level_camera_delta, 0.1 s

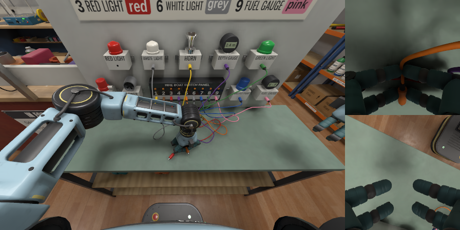R 508 337 213, 0 100 -1, -90 -1 -43, 26, tips 19 -21 109, 19 21 109, -19 21 109, -19 -20 109. L 57 510 250, 0 100 0, 94 0 35, 0, tips 19 7 108, 19 -8 108, -19 -11 108, -19 12 108. Base. Head 0 48. Camera 502, 0 75 67, 100 0 0

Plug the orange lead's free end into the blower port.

R500500500500500500499t500500500i500500500m500500501r500500500 L496468504500490500500t500493494i500511491m500511492r500489492 B500500500 E500500
